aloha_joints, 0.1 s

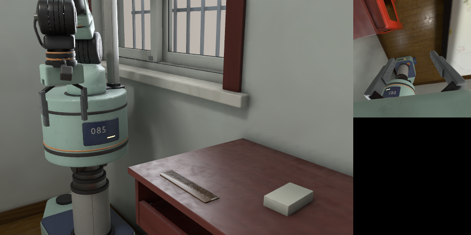R joints 33 34 9 98 -6 49 -21, 536 -250 136, 0 0 -100, 0 -100 0, 80. Torso joints 98. Camera 1332 -500 350, -78 57 -26, 58 81 1
[0.572, 0.585, 0.152, 1.707, -0.109, 0.859, -0.373, 1.00, 0.098]

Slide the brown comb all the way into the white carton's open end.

[0.572, 0.588, 0.152, 1.707, -0.110, 0.855, -0.373, 1.00, 0.073]
